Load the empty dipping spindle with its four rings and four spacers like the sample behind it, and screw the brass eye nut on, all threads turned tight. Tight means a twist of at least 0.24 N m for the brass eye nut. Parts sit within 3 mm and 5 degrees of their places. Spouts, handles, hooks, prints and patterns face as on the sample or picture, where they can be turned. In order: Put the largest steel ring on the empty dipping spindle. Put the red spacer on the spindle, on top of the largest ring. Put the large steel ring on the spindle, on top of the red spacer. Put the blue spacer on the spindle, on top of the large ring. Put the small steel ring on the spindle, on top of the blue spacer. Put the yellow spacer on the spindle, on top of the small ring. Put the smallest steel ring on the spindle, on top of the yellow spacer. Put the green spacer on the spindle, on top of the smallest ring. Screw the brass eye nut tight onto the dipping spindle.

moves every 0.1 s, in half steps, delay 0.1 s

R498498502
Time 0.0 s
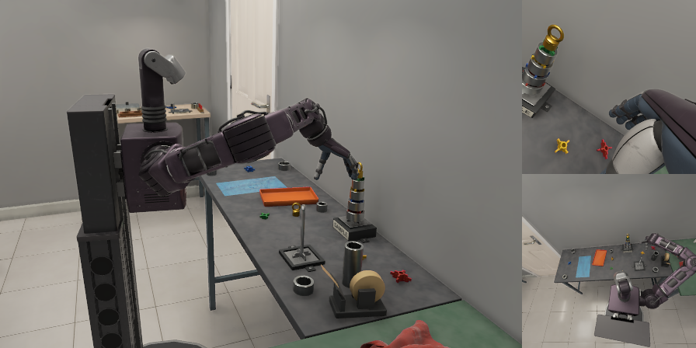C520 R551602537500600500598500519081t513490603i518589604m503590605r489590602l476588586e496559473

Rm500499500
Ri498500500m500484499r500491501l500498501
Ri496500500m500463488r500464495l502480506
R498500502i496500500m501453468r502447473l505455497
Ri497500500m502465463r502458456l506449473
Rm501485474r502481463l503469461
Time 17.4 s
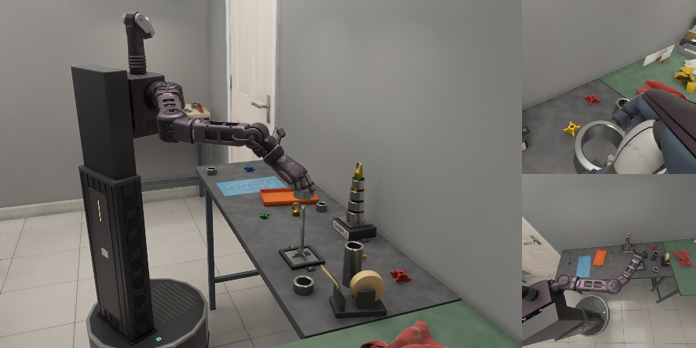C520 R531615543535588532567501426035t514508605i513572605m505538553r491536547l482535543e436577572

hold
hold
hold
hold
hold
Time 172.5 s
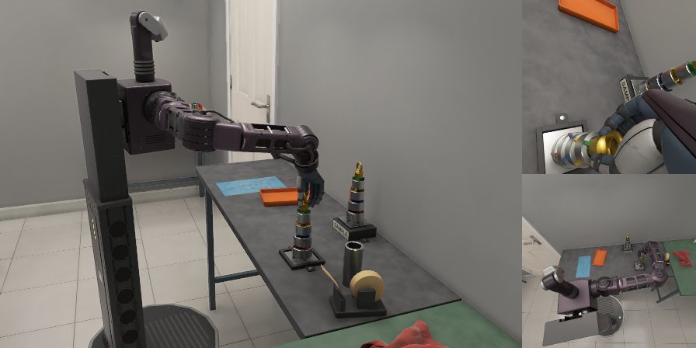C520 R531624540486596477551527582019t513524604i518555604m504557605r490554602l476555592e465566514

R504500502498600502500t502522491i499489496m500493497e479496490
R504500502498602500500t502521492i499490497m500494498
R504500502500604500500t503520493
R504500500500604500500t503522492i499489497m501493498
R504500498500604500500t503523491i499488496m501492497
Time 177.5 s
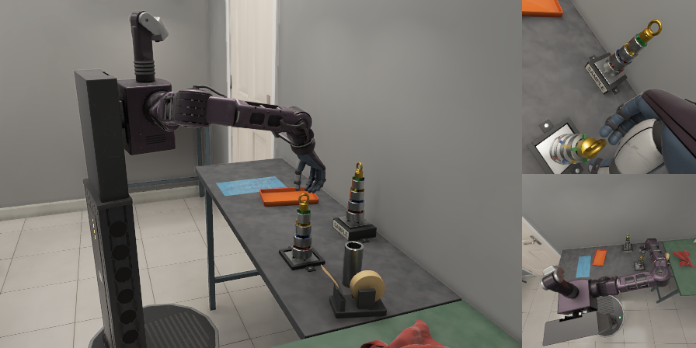C520 R531612540476596486582528549024t513521605i518557605m503558606r490558602l477560592e461552514

R506500501500588500500
R506500501500588500500
R504500500500586500500
R504500500502588500500
R504500498500588500500
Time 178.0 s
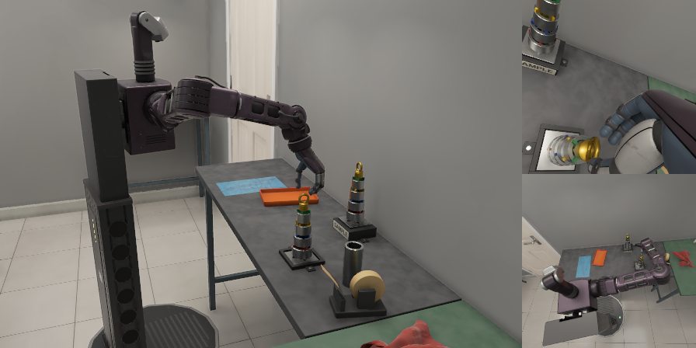C520 R532612541473596507593528475024t513521605i518557605m503558606r490558602l477560592e461546516

R504500498500588500500e525500512
R502500500500586498500e528478522
R502500500500578498500e531458535
R502498502500564500500e531456539
R502500502500552500500e529462537
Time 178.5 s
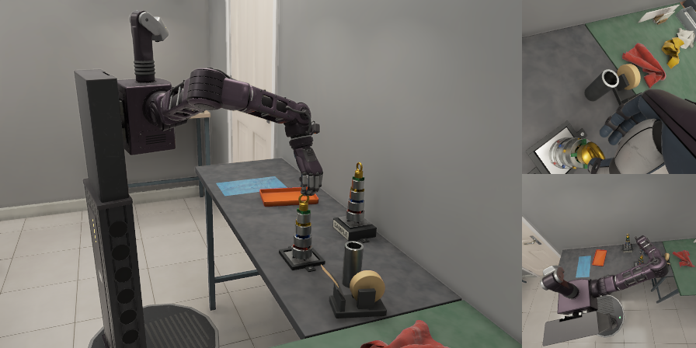C520 R534612540486596524550528418024t513521605i518557605m503558606r490558602l477560592e468542522

R502504502500542500500e524474530
R500512500500532500500
R498526502500516500500
R498534502t500505500i500495500m500494500r500495500l500495500
R500528502
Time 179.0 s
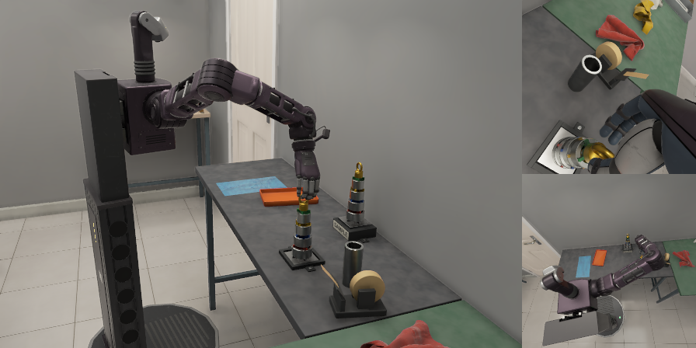C520 R534616541493596527524528407024t513521605i518557605m503557606r490558602l477560592e474537528

R500516502t500505500i500494500m500494500r500495500l500495500
Rt500505500i500494500m500494500r500495500l500495500
Rt500505500i500494500m500494500r500495500l500495500
Rt500505500i500494500m500494500r500495500l500494500
R498500502t500505500i500494500r500495500l500494500
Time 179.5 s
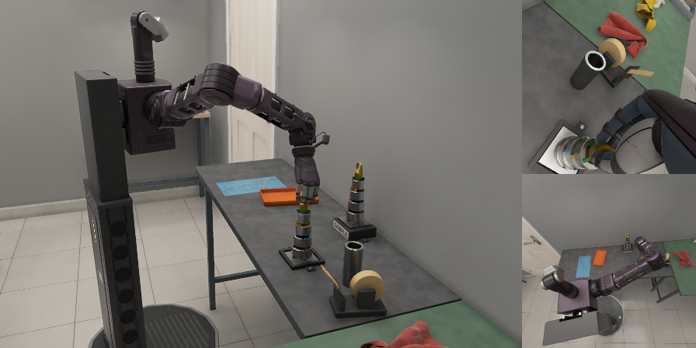C520 R534619541493596527525528407006t513529605i518548606m503548606r490550602l477551592e475540527

R498500504t500505500i500494500m500499499r500495500l500494500
Rt501512496i499493497m501495497r500491500l500492500
Rt504528485i498485492m501490494r500496498
Rt507539473i498478487m501486493r501492496
Rt506539472m501483491r502492496
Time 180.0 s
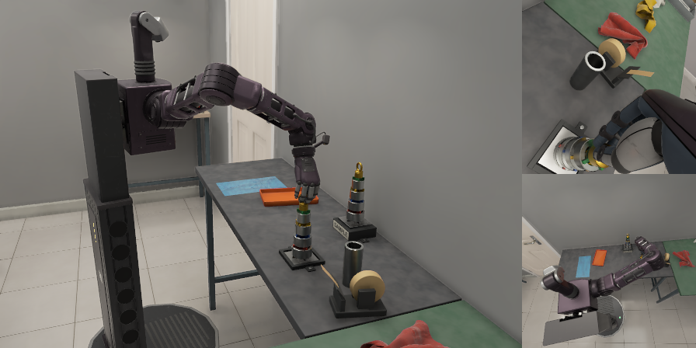C520 R534620540493596527525527407000t513535604i520538603m503549606r489544602l476541592e475540527

Rt506534476i497487492m501479489r501495498
Ri498487492m501477488
Ri498486491m502478488
R498500504502506500500m502477487
R498500504502522500500e509492511
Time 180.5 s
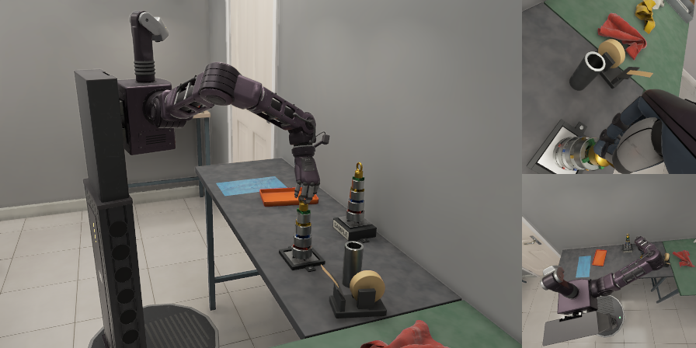C520 R534619541493596526525527407000t510538602i517535602m502550607r490543602l476540592e475539528

R496498504502542500500e518480526
R496498504502562498500e525478536
R498498502502576498500e529482539
R498498500502584498500t511533476e533484543
R498498498502586500500e531488543
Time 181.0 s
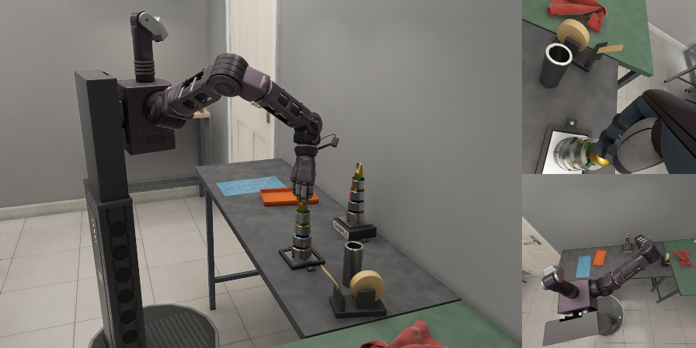C520 R534619540506596526477526406000t510537602i517534601m502550607r490544602l476540592e480535535

R498498500502584498500e529492543
R498498500502584498500e527494540
R498498500502586496500t512534477m502476487r501492496
R498498500500586496500
R498498500500586498500e510514503
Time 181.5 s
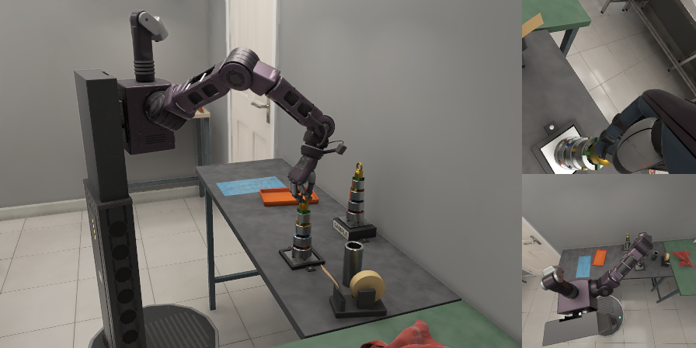C520 R533619538523596514419527448000t509536603i517534601m503550607r489548603l476540592e487532545

R498498500500582498500e514504519
R498498502500566498500e517494534
R502498502500548496500e515492535
R504498502500526496500t514536475r502489495
Ri499489493
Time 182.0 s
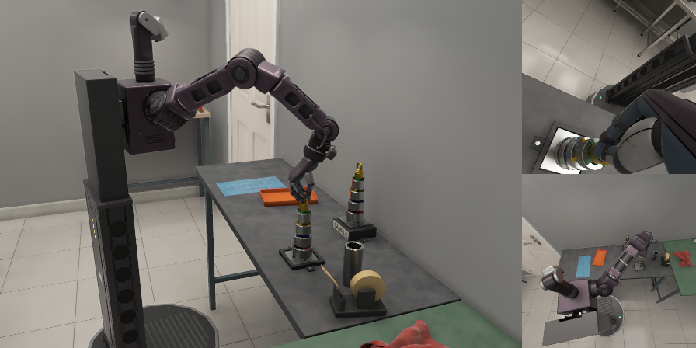C520 R532619537526597500403526500000t508535603i517532600m504550608r489551604l476540592e491533551

hold
Rt515537475r501488495
Rt511526487i499493496m500484492r500492497
Rt503507498i500498499m500496499r500498500
Rt500499500i500502500m501502500r500502500l500502500
R504500502t501497500i501504500m502505501r501504500l500504500
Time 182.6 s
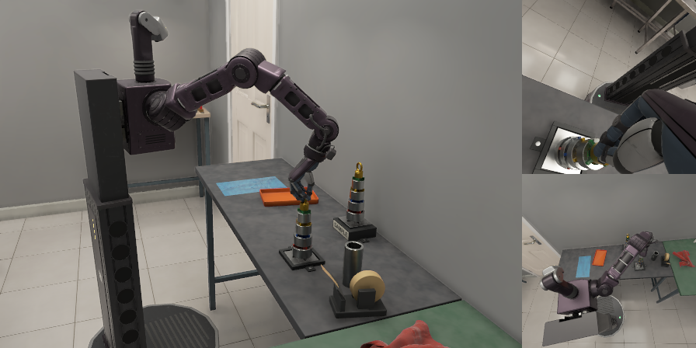C520 R532619537526596500404526501000t507533604i516533601m501550608r489553604l477540592e491533552

Rt502494500i500507501m501506499r501505499l500507500
Rt504487501i501515503m501511498r501507499l500519500
Rt504489501i501517504m501511498r500508498l500516500
Ri501523504m500504498r500507499
Rt502497500i501525504m500498499r499500500l501504499
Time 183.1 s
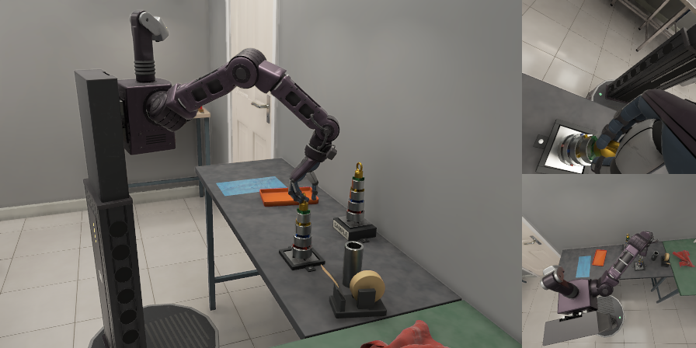C520 R533619537527596500404527502020t511522604i517546603m504563606r490563602l476559592e491532552

Ri500516501r499495500
Ri500502500l500501500
Ri500495500m500499500r500497500
hold
hold
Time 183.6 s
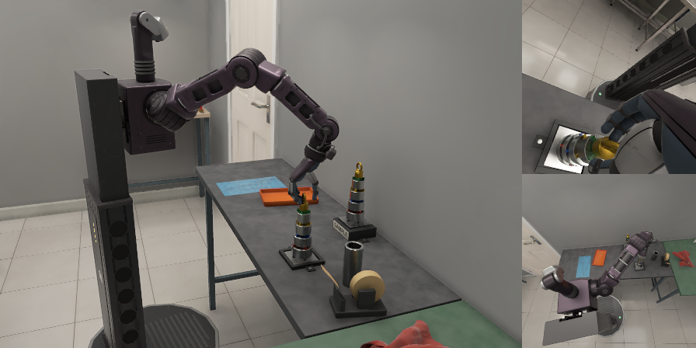C520 R533619537528596500404528502027t512520604i518561605m504559605r489560602l477561592e491532552

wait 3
R496498500
hold
R496500502
hold
hold
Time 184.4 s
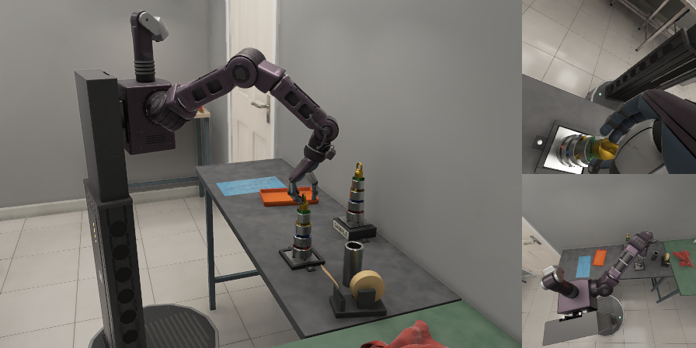C520 R533619537528596500404528502026t512520604i518559605m504559605r489559602l477561592e491532551

R496498502t500497500i500503500m500503500r500503500l500503500
R492498501t500485500i500515500m500515500r500513500l500514500
R490496501t500483500i500516500m500516500r500514500l500516499
R490492501r500512500
R492486501
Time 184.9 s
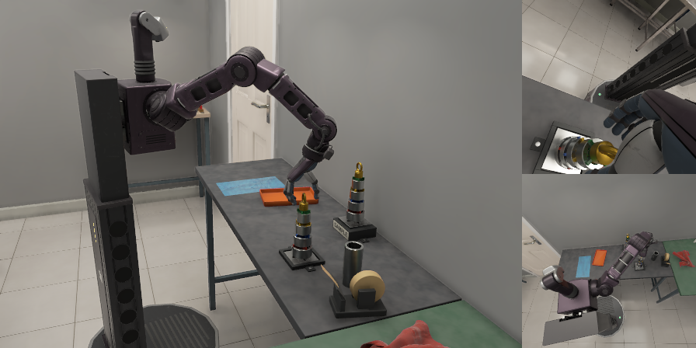C520 R531619537528596500404528502054t512506605i518573605m504573605r489572602l476576591e490531551

R494478501
R496466502e493482507
R496454502
R496436502
R490422499t501495500i500505500m500505500r500506500l500504498
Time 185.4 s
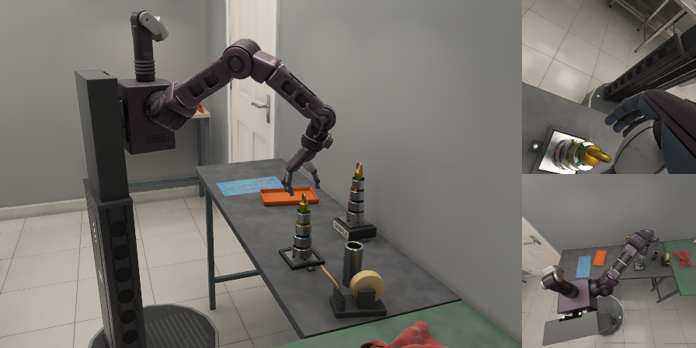C520 R531612537528596500404528502060t512503604i518575605m504575605r489576602l477577591e488526552

R465418489t501487499i500512500m500514500r500512500l500510495
R439424481
R434446478i500507499r500508500e442454493
R443468481
R469486491
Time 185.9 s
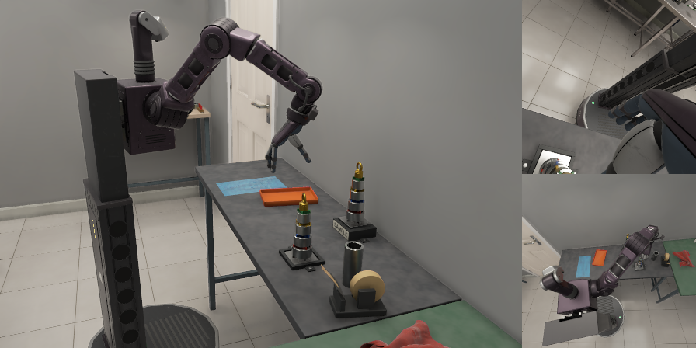C520 R519592533528596500404528502081t513490603i518588605m503589605r489589602l477586587e474514551

hold
R500500502
hold
R498498502
hold
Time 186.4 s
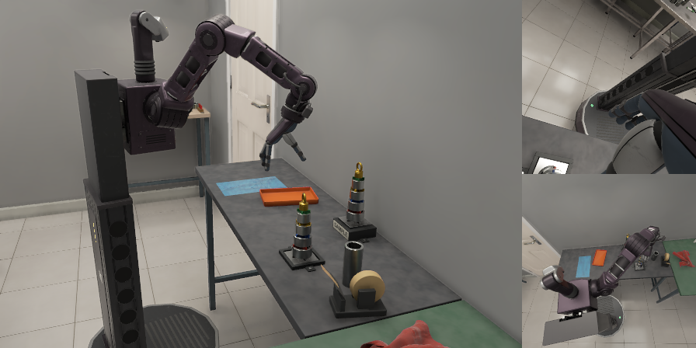C520 R517591532528596500404528502081t513490603i518589604m503589605r489590603l477586587e471512551

hold
R500498502
hold
hold
hold
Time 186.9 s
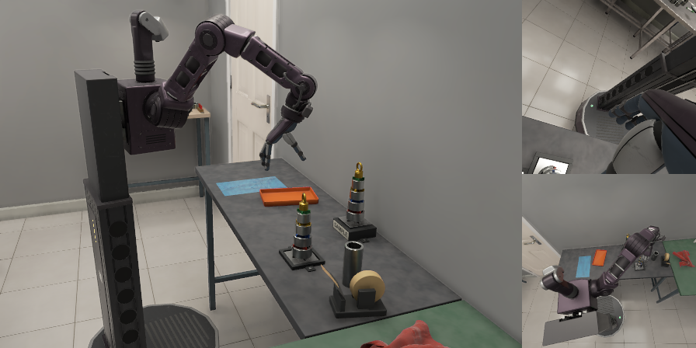C520 R517591532528596500404528502081t513490603i518589604m503589605r489590603l477586587e471512551

hold
hold
hold
hold
hold
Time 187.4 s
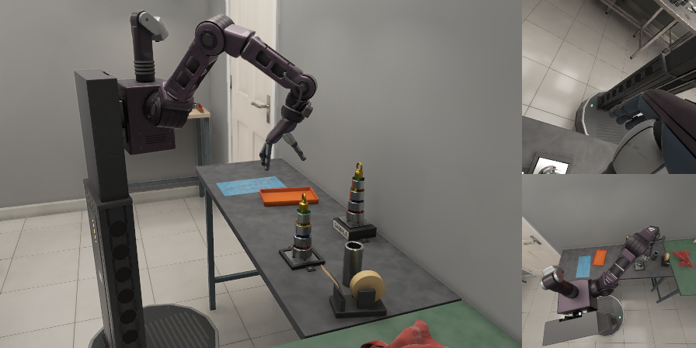C520 R517591532528596500404528502081t513490603i518589604m503589605r489590603l477586587e471512551

done
